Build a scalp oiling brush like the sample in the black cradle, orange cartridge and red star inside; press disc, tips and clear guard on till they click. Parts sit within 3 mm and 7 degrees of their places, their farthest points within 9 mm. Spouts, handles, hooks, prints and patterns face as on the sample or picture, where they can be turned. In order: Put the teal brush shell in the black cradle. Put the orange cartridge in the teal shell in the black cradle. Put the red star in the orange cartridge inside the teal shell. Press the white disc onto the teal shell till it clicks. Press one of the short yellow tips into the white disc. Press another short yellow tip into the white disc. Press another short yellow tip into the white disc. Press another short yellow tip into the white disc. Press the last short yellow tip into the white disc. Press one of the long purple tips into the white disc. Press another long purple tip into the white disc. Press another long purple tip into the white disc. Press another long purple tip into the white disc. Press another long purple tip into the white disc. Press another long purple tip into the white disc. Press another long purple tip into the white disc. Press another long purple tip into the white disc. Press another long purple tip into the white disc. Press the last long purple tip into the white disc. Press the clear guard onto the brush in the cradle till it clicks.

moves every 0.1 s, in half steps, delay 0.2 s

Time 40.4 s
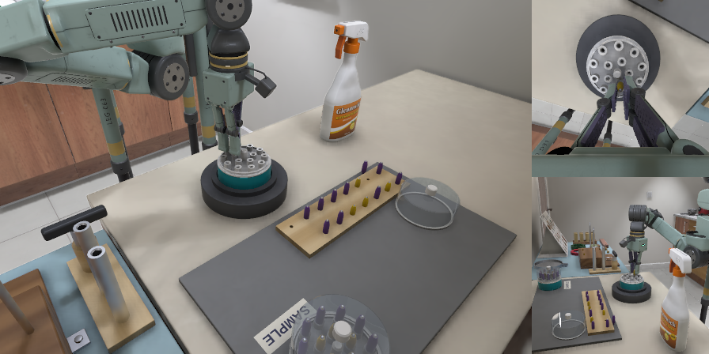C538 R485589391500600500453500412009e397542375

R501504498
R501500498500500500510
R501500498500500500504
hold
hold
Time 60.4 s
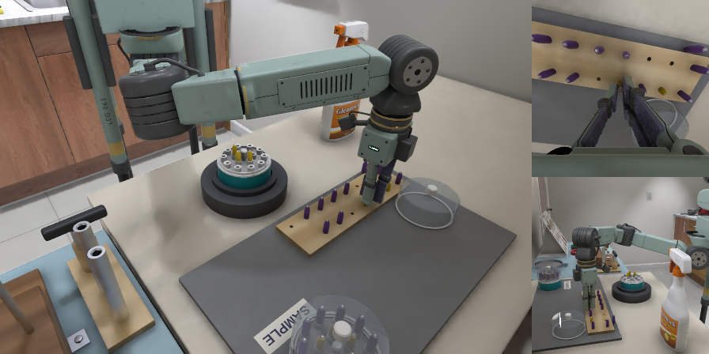C538 R551601373500600500564500577008e462555365

R469448511500494500500
R443446520500492500500
R423448528500490500500
R412450532502488501500
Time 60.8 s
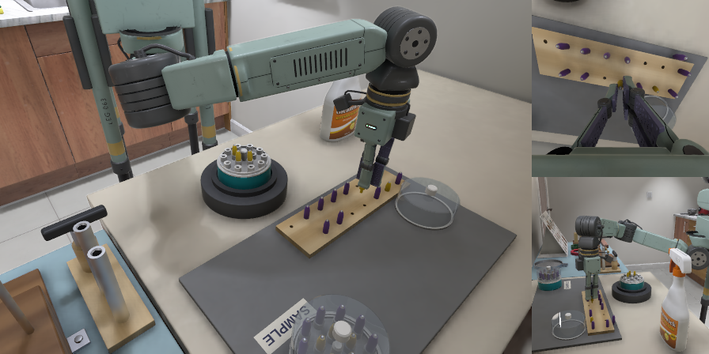C538 R542591375501600500560500580008e456550365

R408456534501488503500e424476499
R408462534501488503500e423480501
R408470534501488503500
R407476533502488501500
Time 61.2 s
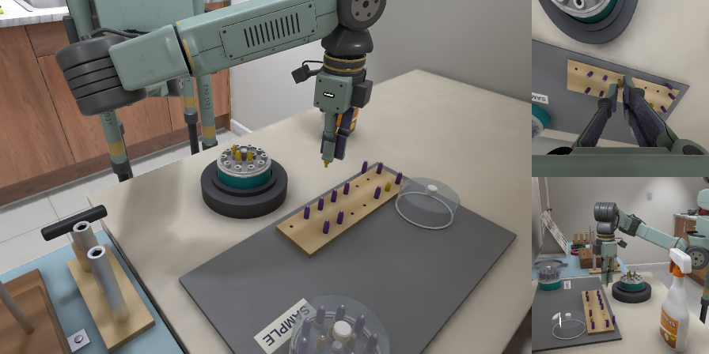C538 R524582382501600499553500585008e441546364

R408486534502488501500
R408494534502488501500e414492515
R411504533501488503500e409482523
R414512532501488503500e418498521
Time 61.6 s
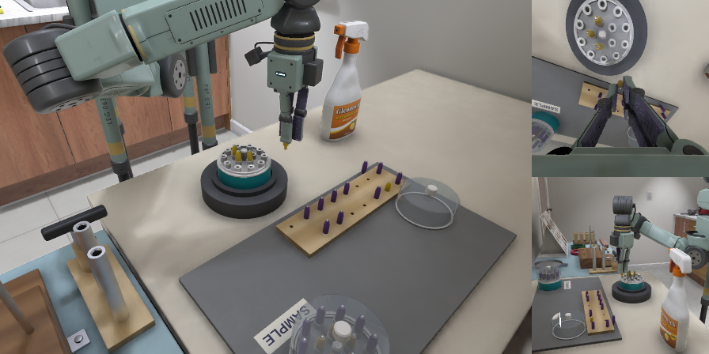C538 R505579389501600499545500589008e423545365

R431520525502490501500e437518513
R456522516504492502500
R480518508504494502500
R494510504
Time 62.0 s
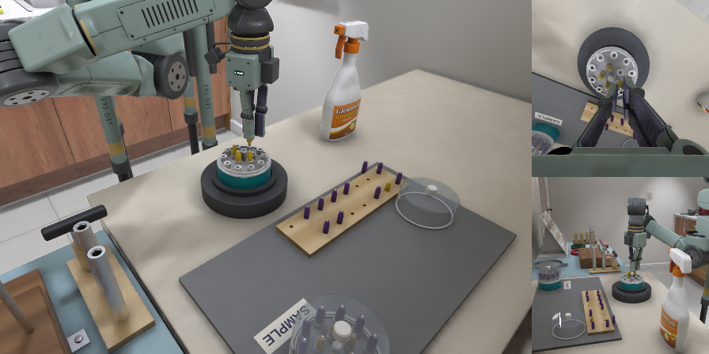C538 R493582393501600500540500592008e409547368

hold
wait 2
R500502500
R498506499
R498512499
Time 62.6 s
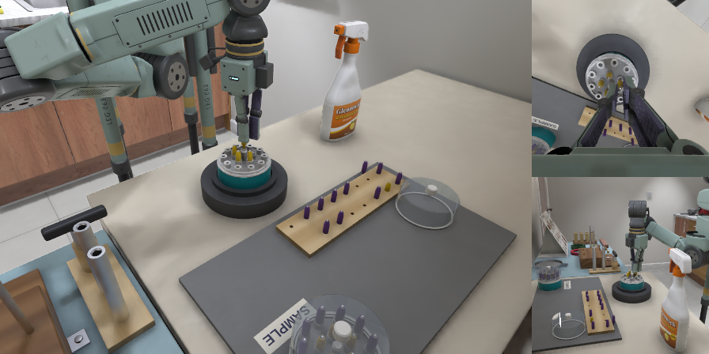C538 R492584394500600501538499592008e409548368

R498514499
R500512500
R502510501
R502518501
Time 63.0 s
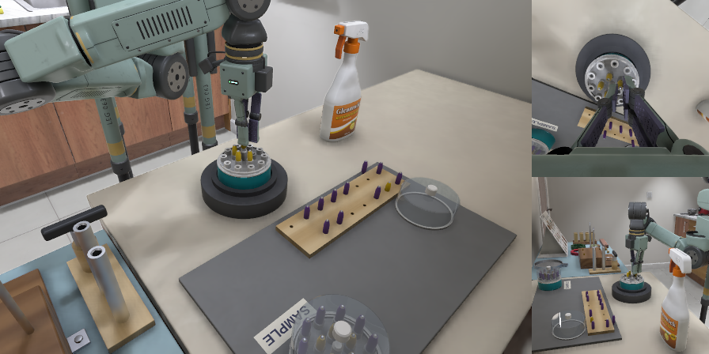C538 R492585394500600501538499592008e408549368

R500520500
R500518500
R500510500500500500500
hold
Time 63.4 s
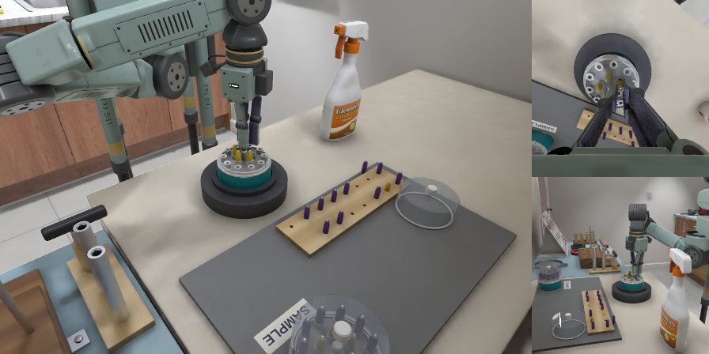C538 R492587394500600500538500592008e408550368

hold
R500504500
R500500500500500500510
R500500500500500500505
hold
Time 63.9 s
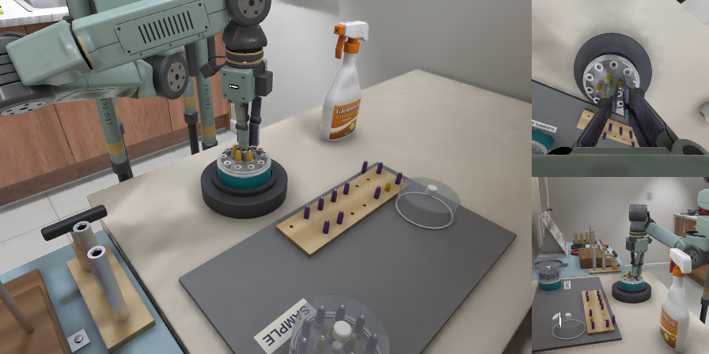C538 R492587394500600500538500592008e408550368

hold
R501498498
R508480497
R521460497500500500507
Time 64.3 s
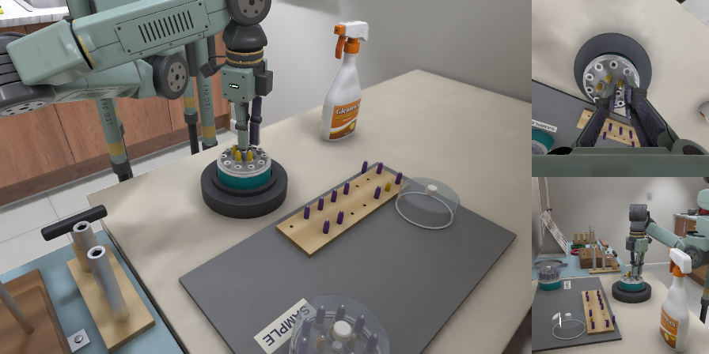C538 R492587394500600500538500592013e408549368

R547460495
R574474491500498500500
R590492487e583474491
R597502486
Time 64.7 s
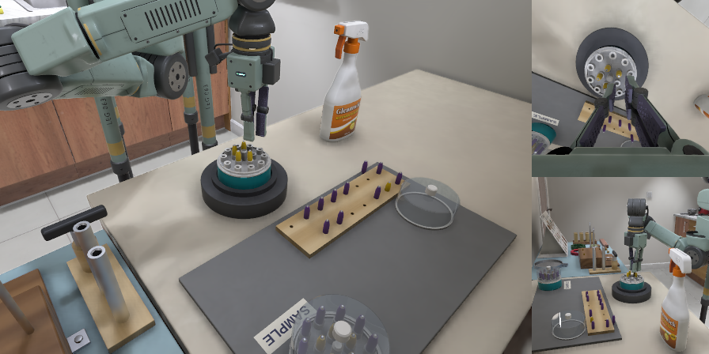C538 R498580393500600500538500592020e418544367

R598512487
R598522487
R601530486499498497500
R598532487
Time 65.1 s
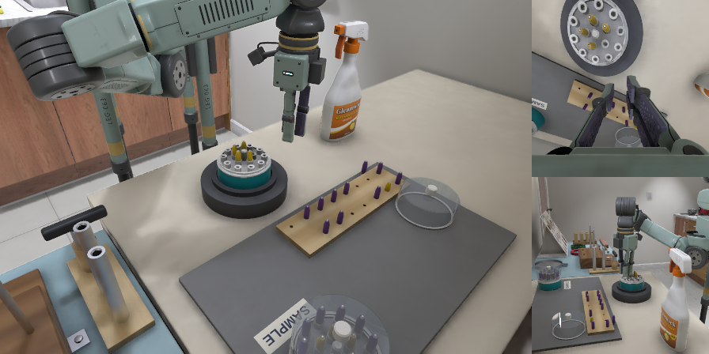C538 R521582390499600500538500593020e437542366

R598534487
R598538487
R598540487498498499500
R597538486
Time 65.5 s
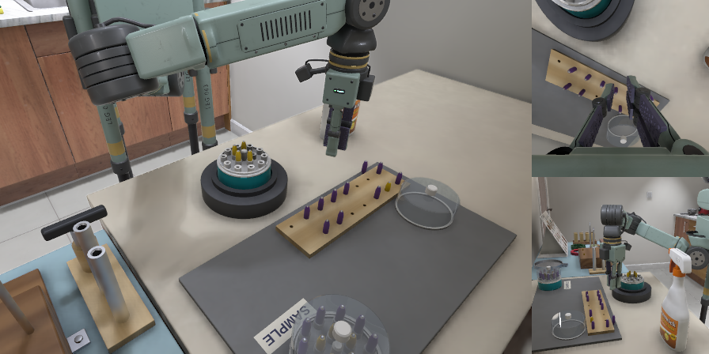C538 R542589388500600500537500593020e456545367

R592534486
R585534487499498497500
R560528492
R536522496
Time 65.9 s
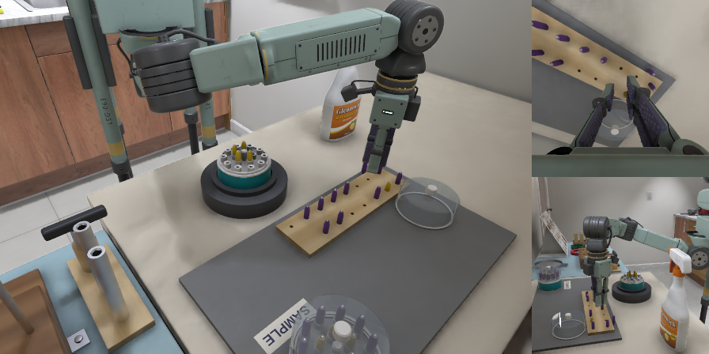C538 R559595386499600500536500593020e473549371

R515512497
hold
R500502500
hold
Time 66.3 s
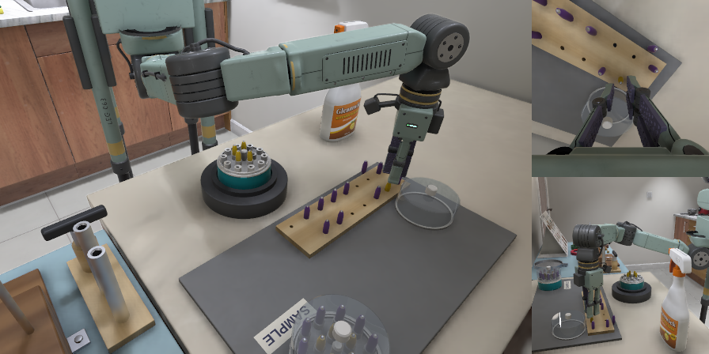C538 R566599385500600500535500594020e477551372

R500502500
R499512502
R499522502
R501526503
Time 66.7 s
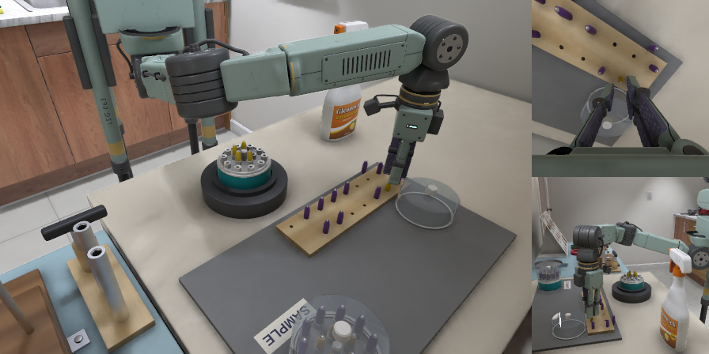C538 R566599385500600500535500594020e477552372

R502520501
hold
hold
hold
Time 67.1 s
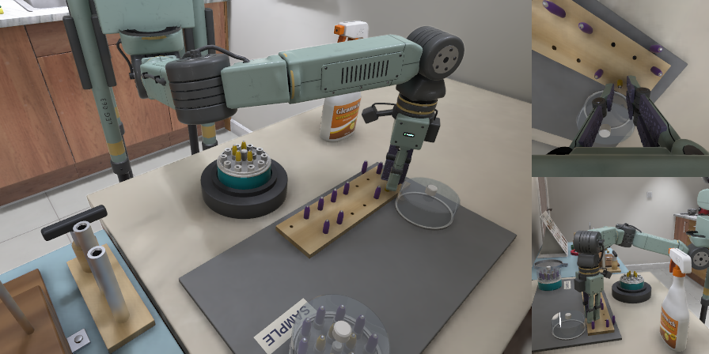C538 R566604385500600500535500594020e477554372

R500500500500500500480
hold
hold
hold
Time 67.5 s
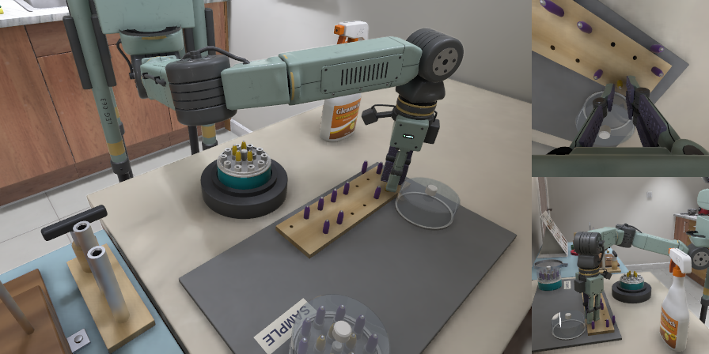C538 R566604385500600500535500594013e477554372

hold
hold
hold
hold
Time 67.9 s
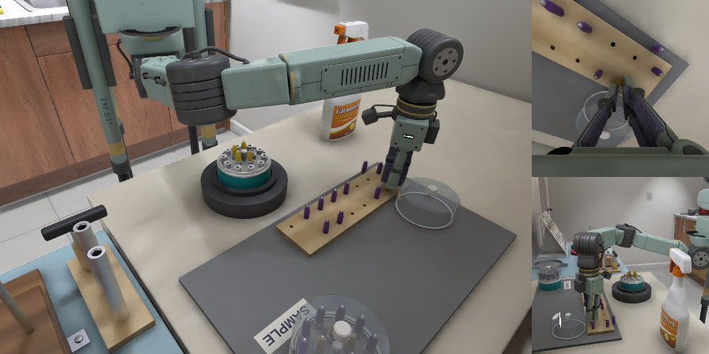C538 R566604385500600500535500594008e477554371

R500494500
R500482500
R495468502500504500500
R487458503500512500500
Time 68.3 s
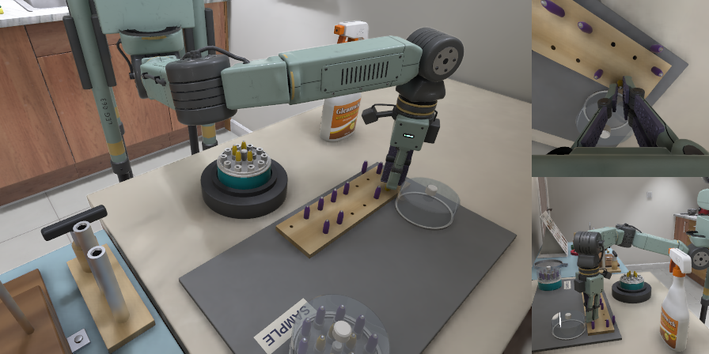C538 R566602385500600500536500593008e477553372

R467452503500520500500
R442452504502530501500
R421452505502534501500e427460485
R410454506502536501500
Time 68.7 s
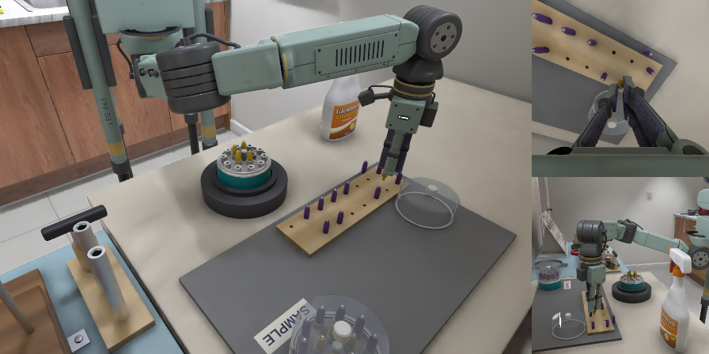C538 R559593386501600500548500588008e471547371

R409458507502536501500
R404464507501538503500
R404468507501538503500
R406472508502538501500
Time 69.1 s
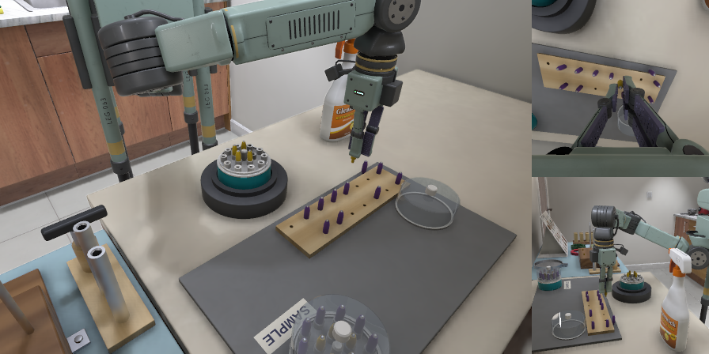C538 R538584387501600500571500570008e453540368

R406476508502538501500
R406484508501536503500e419508497
R406490508501536503500e419518497
R409498507502536501500
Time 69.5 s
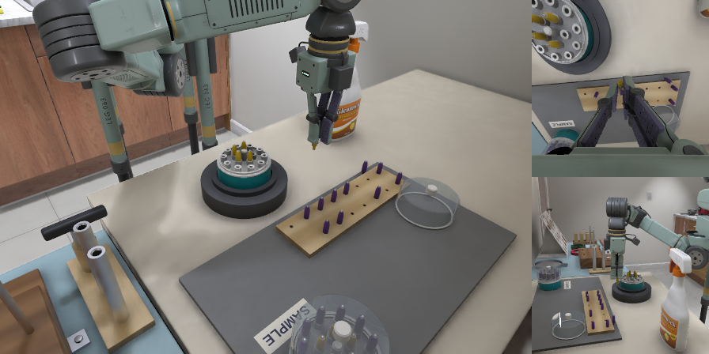C538 R520579388501600499586500551008e434537368

R409504507502538501500
R410512508502538501500
R430518505501534503500
R455522504502526501500
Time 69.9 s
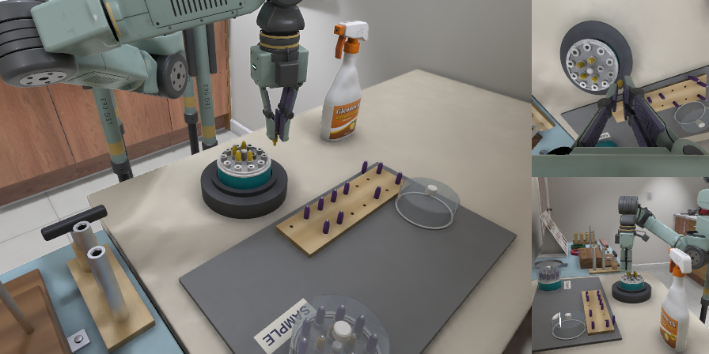C538 R502580390501600499596499527008e415539370

R479518503502516501500
R491510500
hold
hold
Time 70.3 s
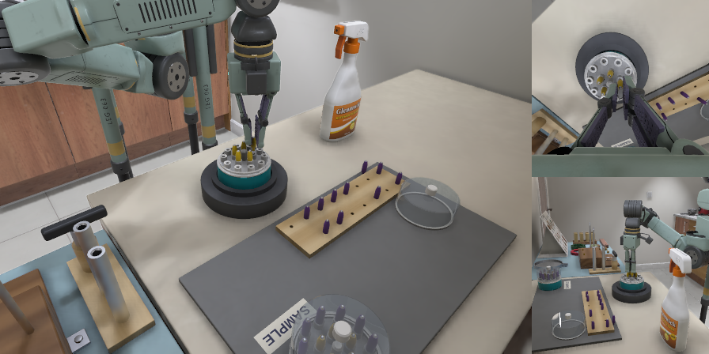C538 R495584390500600500599500514008e408539372

hold
R501502498
R501506498
R501512498
R502514501
R502512501
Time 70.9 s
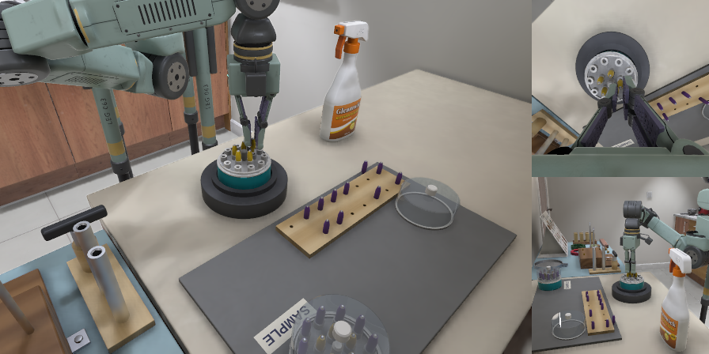C538 R495585390500600500599500514008e408540371

R501510498
R501514498
R500520500
hold
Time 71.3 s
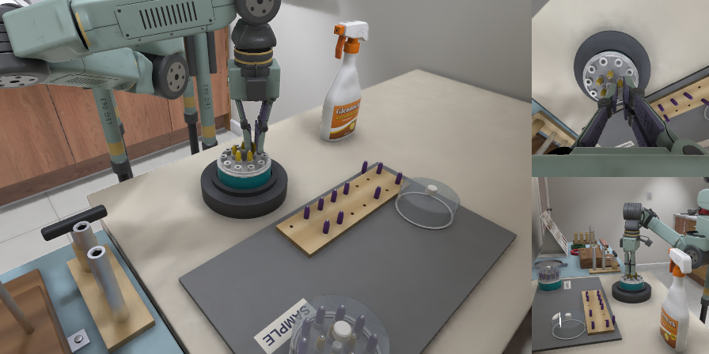C538 R495586390500600500599500514008e408541371

hold
hold
R502504501
R502500501500500500510
R500500500500500500505
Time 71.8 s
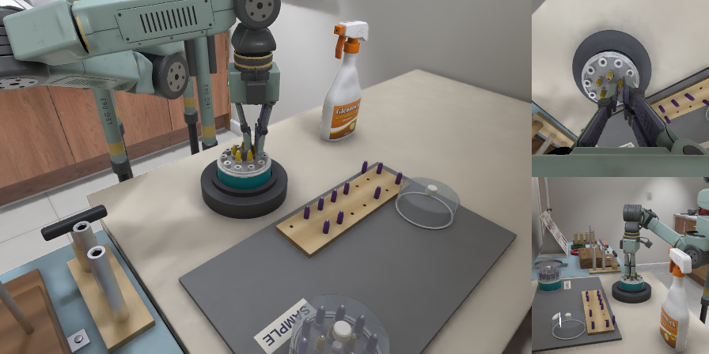C538 R495587390500600500599500514008e408541371

R500500500
hold
R500498500
R500482500
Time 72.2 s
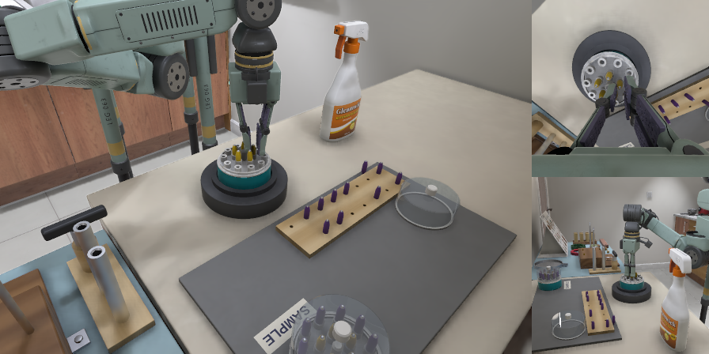C538 R496587390500600500599500514012e409541371

R503466495
R516460481
R532468467500498500507e530482498
R549488449e543490490
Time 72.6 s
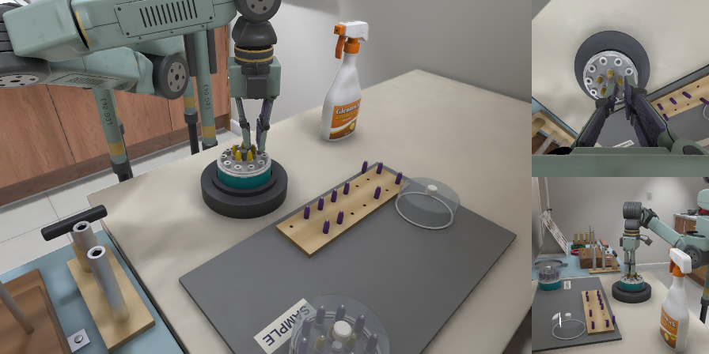C538 R496583389500600500599500514013e410539371

R560508436500498500500
R562534431500496500500
R565554430
R564566432498498499500
